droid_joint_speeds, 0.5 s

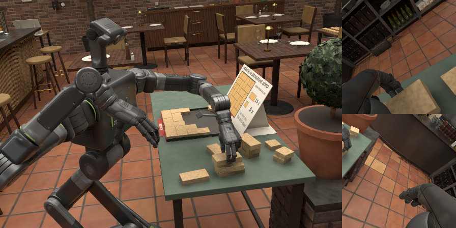R joints 108 81 -59 128 -78 91 -149, 332 -291 348, 0 0 -100, 94 35 0, 96, tips 15 -12 123, 21 106 124, 4 106 125, -13 107 122, -28 104 102. L joints 73 49 -76 105 74 -55 4, 491 131 78, -1 0 -100, -63 78 0, 51, tips 15 -14 124, 25 -79 125, 7 -80 125, -10 -40 61, -21 -40 55. Torso joints 268. Base. Camera 784 -969 783, -40 82 -41, 91 41 -7

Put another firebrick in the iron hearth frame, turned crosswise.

[0.00, 0.00, 0.00, 0.00, 0.00, 0.00, 0.00, 0.00, 0.000, 0.000, 0.000, 0.000, 0.000, 0.000, 0.000, 0.000, 0.000, 0.000, 0.000, 0.000, 0.000, 0.000, 0.000, 0.01, 0.73, 0.07, 0.49, -0.07, 0.00, 0.47, 0.63, 0.000, 0.000, 0.000, -0.001, -0.001, 0.002, 0.000, 0.000, 0.000, 0.000, -0.002, -0.005, -0.002, -0.001, -0.005, -0.001, 0.000, 0.000, 0.000]
